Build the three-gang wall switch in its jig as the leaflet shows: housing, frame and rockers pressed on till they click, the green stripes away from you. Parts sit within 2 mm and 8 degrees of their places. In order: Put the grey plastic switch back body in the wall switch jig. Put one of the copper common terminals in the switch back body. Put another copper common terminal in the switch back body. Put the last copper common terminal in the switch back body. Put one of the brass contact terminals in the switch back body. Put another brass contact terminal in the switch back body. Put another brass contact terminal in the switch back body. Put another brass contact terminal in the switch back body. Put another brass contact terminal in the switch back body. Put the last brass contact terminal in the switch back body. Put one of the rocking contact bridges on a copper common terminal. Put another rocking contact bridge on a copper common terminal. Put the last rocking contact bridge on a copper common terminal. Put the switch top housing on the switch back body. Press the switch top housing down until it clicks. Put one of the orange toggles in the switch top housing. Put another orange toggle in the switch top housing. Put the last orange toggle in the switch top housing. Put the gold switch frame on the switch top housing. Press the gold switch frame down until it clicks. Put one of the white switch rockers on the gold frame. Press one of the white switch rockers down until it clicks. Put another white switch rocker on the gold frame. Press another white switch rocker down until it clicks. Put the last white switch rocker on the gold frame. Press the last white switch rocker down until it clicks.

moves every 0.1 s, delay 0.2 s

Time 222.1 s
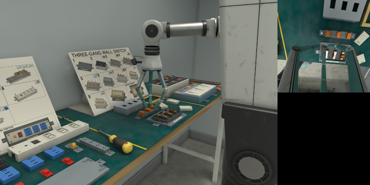C515 R509567461500600500587500550031t500478699i519511699m481511699e594493460

R420499479501499501500
R421499480501498501500
R425499480
R430498482
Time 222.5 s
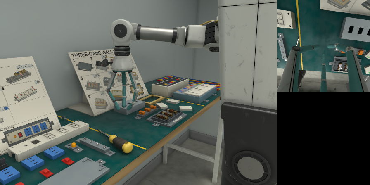C515 R479567454501600499586500551031t500478699i519511699m481511699e567500458

R441499484
R452501487
R468504491500499501500
R481506494
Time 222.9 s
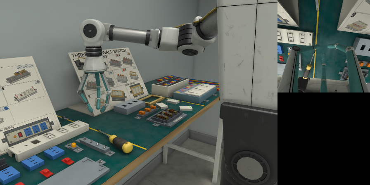C515 R459567449501600500586500552031t500478699i519511699m481511699e545501453

R492505497
hold
hold
hold
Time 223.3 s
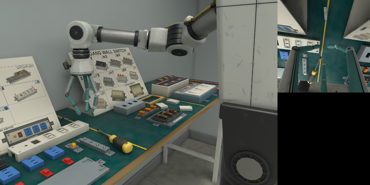C515 R452569448500600499585500553031t500478699i519511699m481511699e541502451

R500499499
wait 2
R500499498501495500500
R499498498501491500500
R495498501
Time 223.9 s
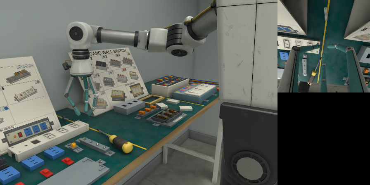C515 R452570448500600499585500553031t500478699i519511699m481511699e541502451

R491498505500495500500
R486499510
R482499513
R478499515
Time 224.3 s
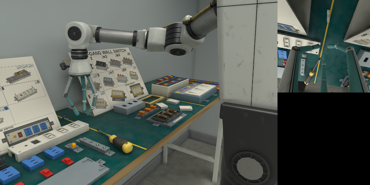C515 R449570449500600500580500560031t500478699i519511699m481511699e538501451

R477500516
R476503516
R476506516
R475508515
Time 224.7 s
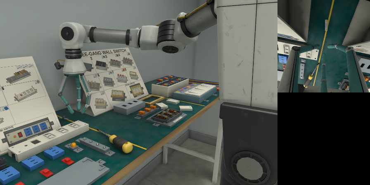C515 R442570455500600499580500560031t500478699i519511699m481511699e531498448

R475506515
R476503513
R477501511
R479499509
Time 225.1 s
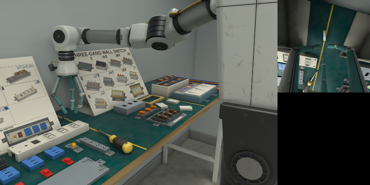C515 R433573460501600499580500560031t500478699i519511699m481511699e521495443

R483499507
R489498504
hold
hold
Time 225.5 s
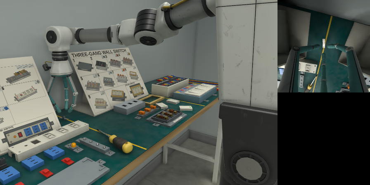C515 R427573464501600499580500560031t500478699i519511699m481511699e512491437

hold
hold
hold
hold
hold
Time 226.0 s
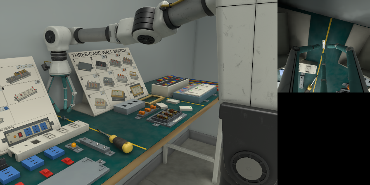C515 R426573464500600500580500560031t500478699i519511699m481511699e512490437

hold
R502498498
hold
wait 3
Rm498501500
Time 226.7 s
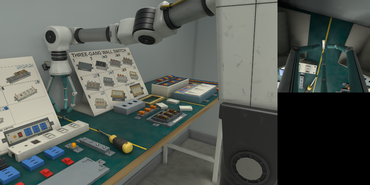C515 R427573464500600500580500560033t500478699i519511699m479512699e512491438

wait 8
R502507497
R503515497
R503519497
R502515498
R501509498
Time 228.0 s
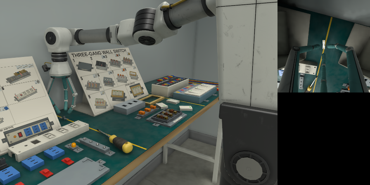C515 R427576463500600500580500560033t500478699i519511699m479512700e512492437

hold
hold
hold
hold
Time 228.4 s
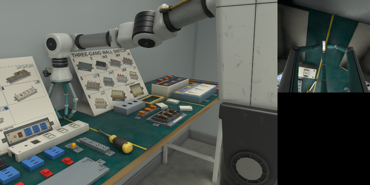C515 R427580463500600500580500560033t500478699i519511699m479512700e512493436

R502499499
R501501499
R501503498
R501504498
R501504498
R501503499
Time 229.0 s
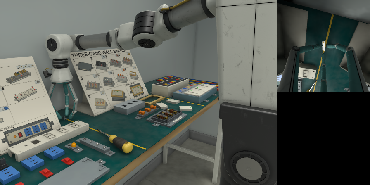C515 R427581463500600500580500560033t500478699i519511699m479512700e512494436

R501502498
R501498498
Ri501500501m500501500
hold
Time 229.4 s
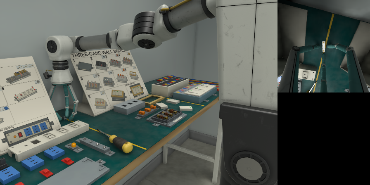C515 R427582463500600500580500560033t500478699i519511699m479512699e512494435

hold
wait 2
R500498499
Rm500499500
hold
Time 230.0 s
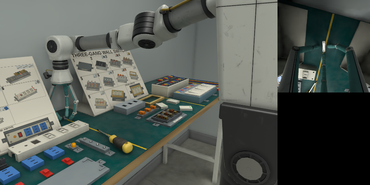C515 R427581463500600500580500560033t500478699i519511700m479513699e512494436

Ri500501499
R501497498
Ri500500499
R501498498
hold
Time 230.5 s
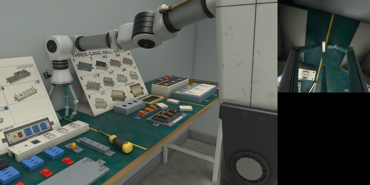C515 R427581463500600500580500560033t500478699i519512699m479512699e512494436

hold
Rt500503501i495497500
hold
Rt500503501
Rt500505499i495497499
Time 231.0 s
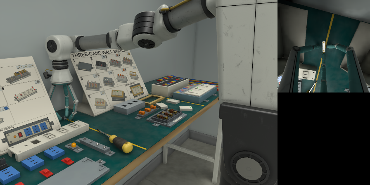C515 R427581463500600500580500560029t500480700i516509699m479512699e512494436

Rt500506499i495497499
Rt500506499i495497499
Rt500505500i495497499
Rt500505500i495497499
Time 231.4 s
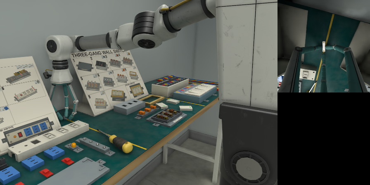C515 R427581463500600500580500560020t500486699i510506698m479512699e512494436

Rt500505499
Rt500506499i496496499
Rt500507498i496494499
Rt500508497i496493498
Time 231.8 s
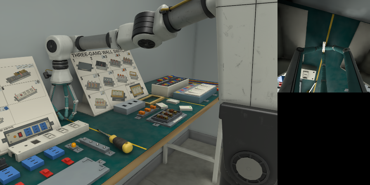C515 R427581463500600500580500560018t500489700i508506698m479512699e512494436

Rt500508497i496491497
Rt500508497i496491497
R501493499
R501485498
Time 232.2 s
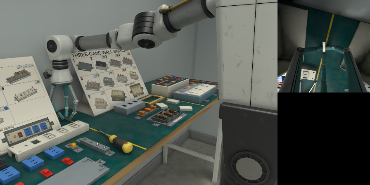C515 R427581463500600500580500560017t500491699i510506699m479512699e512494436

R504478497
R509478495
R515483491
R519490488
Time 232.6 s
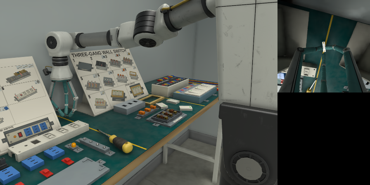C515 R428576463500600500580500560017t500491699i510506699m479512699e514493438

R522493485
R523492484
R524490482
R525488481
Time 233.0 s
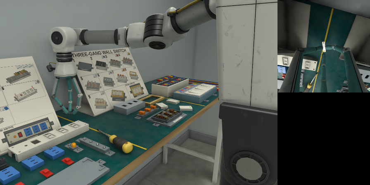C515 R435573459500600500580500560017t500491699i510506699m479512699e523496444

R525489481
R525492481
R524496481
R523498481
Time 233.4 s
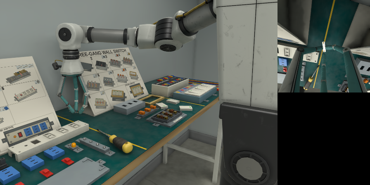C515 R443570453500600500580500560017t500491699i510506699m479512699e533498449

R521499483
R519499485
R516496489
R516493495
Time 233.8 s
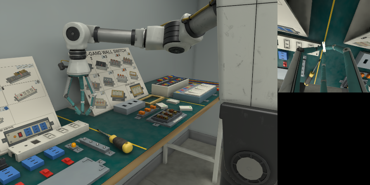C515 R450570448500600500580500560017t500491699i510506699m479512699e540500452

R522491503500501499500
R535492510500502499500e533501511
R550495515
R564497519500502500500
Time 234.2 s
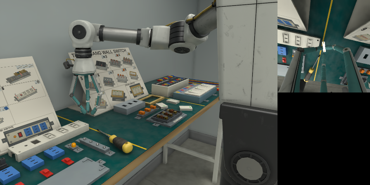C515 R457568448500600500581500559017t500491699i510506699m479512699e546499454

R572498521500503500500
R576498523
R576498523499503500500
R576498523499503499500
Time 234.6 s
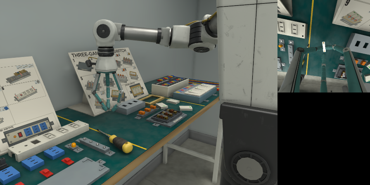C515 R480567455500600500582500557017t500491699i510506699m479512699e569498460

R576499522499503499500
R576498522500503499500
R576499522500503499500
R575498522500503500500
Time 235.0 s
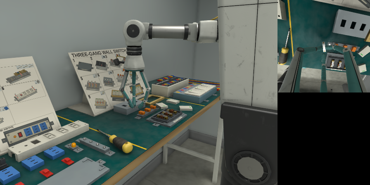C515 R506567463500600500584500554017t500491699i510506699m479512699e594491461

R571499521500503500500
R564499519
R553502515500502499500
R540507512
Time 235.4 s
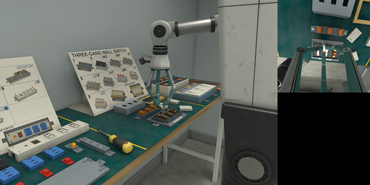C515 R530568471500600500586500551017t500491699i510506699m479512699e616477456

R526511507
R514514504500501500500
R506512501
hold
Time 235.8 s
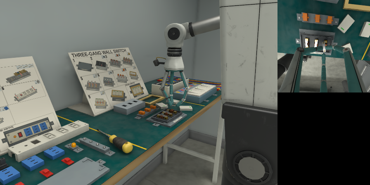C515 R541571475501600500587500550017t500491699i510506699m479512699e623471454

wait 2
R500499498
hold
R500499498
hold
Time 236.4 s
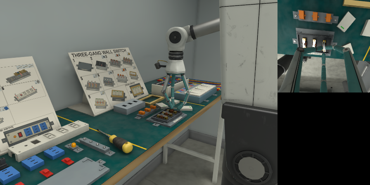C515 R541573475500600500587500550017t500491699i510506699m479512699e623471454

hold
hold
hold
hold
R499499499
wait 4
R500498499500503500500
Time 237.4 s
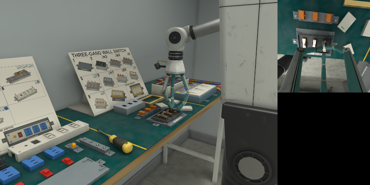C515 R541573475500600500587500550017t500491699i510506699m479512699e622471454

R499498498500509500500
R499499498500514500500
R498499498501517501500
R499500498501515501500
R499501499
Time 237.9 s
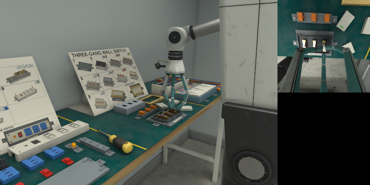C515 R541573475500600500592500540017t500491699i510506699m479512699e622472454

R500503499500504500500
R500505499
hold
hold
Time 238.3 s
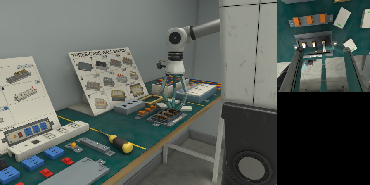C515 R540574475500600500595500530017t500491699i510506699m479512699e622472454

R500500498
hold
hold
Rt500502500i497496499
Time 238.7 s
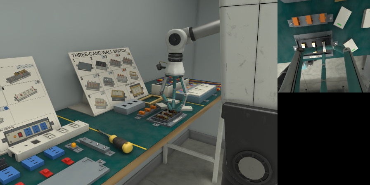C515 R540575475500600500595500530018t500491699i511507699m479512699e622472454

Rt500499500i499500500
Ri501501500m499501500
Rt500499500i502501500m498501500
Rt500498500i502501500m497502500
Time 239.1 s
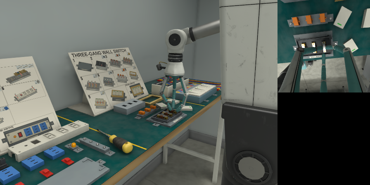C515 R541575475500600500595500530019t500490699i511507699m479512699e622472454

Rt500497500i503501500m497502500
Rt500487500i508504500m493504500
Rt500488500m495503500
Rt500491500i506503500m498501500
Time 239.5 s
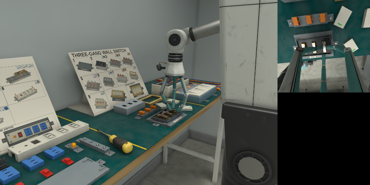C515 R541575475500600500595500530026t500487699i514509699m476514699e622472454

Rm502499500
Rm504498500
Rm504498500
Rm504498500
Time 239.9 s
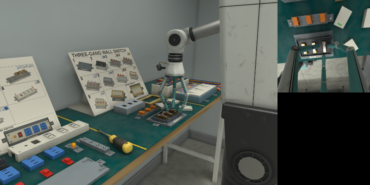C515 R540575475500600500595500530041t500476699i521512699m473516699e622472454

Rm504498500
R500495499
R500489499
R500486498
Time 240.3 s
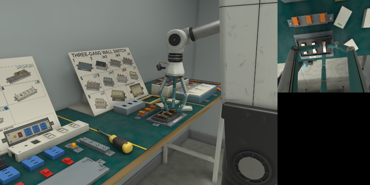C515 R540575475500600500595500530037t500476699i521512699m478513699e622472454

hold
hold
R500498499
hold
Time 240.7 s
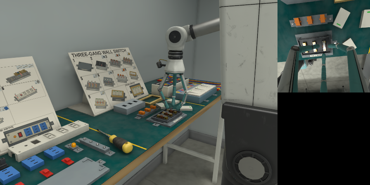C515 R541572475500600500595500530036t500476699i521512699m479512699e623471454

hold
R500500499
R500502499
R499504499
R499504499
R499504499
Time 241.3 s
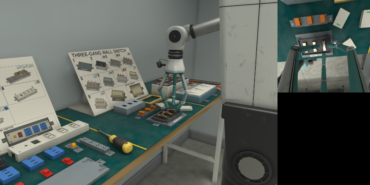C515 R541573475500600500595500530036t500476699i521512699m479512699e623471454

R500503499
R500502499
hold
hold
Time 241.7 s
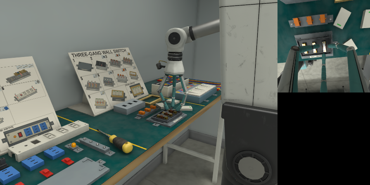C515 R540574475500600500595500530036t500476699i521512699m479512699e622472454

hold
Rt500502501i497498501
hold
Rt500502501
Rt500504500i496498500
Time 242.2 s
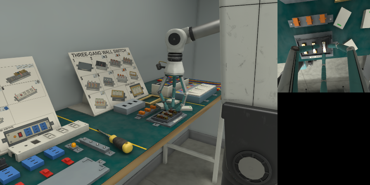C515 R540575475500600500595500530035t500477700i520512700m479512699e622472454

Rt500504500i495498500
Rt500505500i495497500
Rt500505500i495497500
Rt500505500i495497499
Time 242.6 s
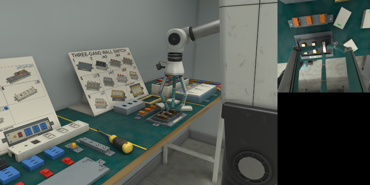C515 R540575475500600500595500530028t500481700i515509700m479512699e622472454

Rt500505499
hold
hold
Rt500503500i498498500
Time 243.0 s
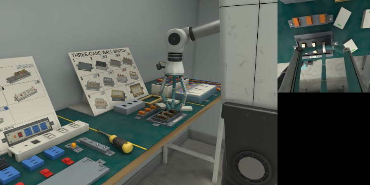C515 R540575475500600500595500530020t500487700i510506700m479512699e622472454

R501499498t500504500i497497499
Ri496496499
R502499497i496495498
Rt500503499i496494498
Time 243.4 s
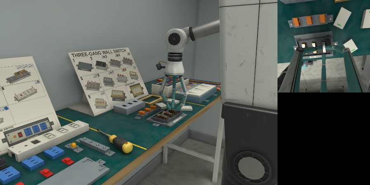C515 R540575475500600500595500530019t500489700i510507700m479512699e622472454

Rt500503498
R500499498
hold
hold
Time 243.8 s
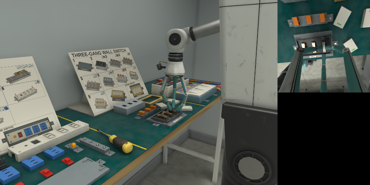C515 R541575475500600500595500530019t500489700i510506700m479512699e622472454

hold
hold
R500500499
hold
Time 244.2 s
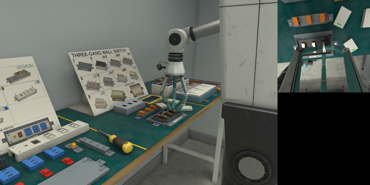C515 R541575475500600500595500530019t500489699i510506700m479512699e622472454

hold
hold
Rt500500501i499500500
Rt500500501i499500500
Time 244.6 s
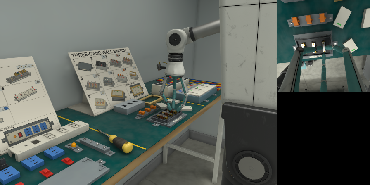C515 R541575475500600500595500530019t500489699i510506700m479512699e622472454

Rt500500499i501500500
Rt500499499i501500500m499501500
Rt500498499i502500500m498501500
Rt500497500i502501500m497502500
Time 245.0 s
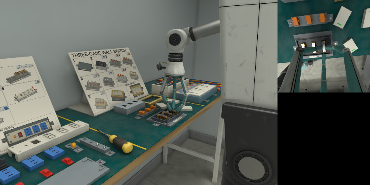C515 R541575475500600500595500530021t500488699i511507700m478513699e622472454

Rt500493500i507504499m494503500
Rt500488500i512507499m492504500
Rm495503500
Rt500494500i505503500m499501500
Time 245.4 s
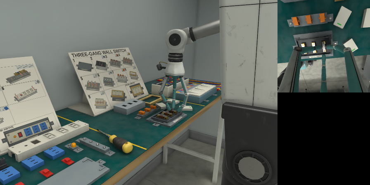C515 R541575475500600500595500530036t500480699i518510699m472516699e622472454

Rm502499500
Rm503498500
Rm504498500
Rm504498500
R500498498m504498500
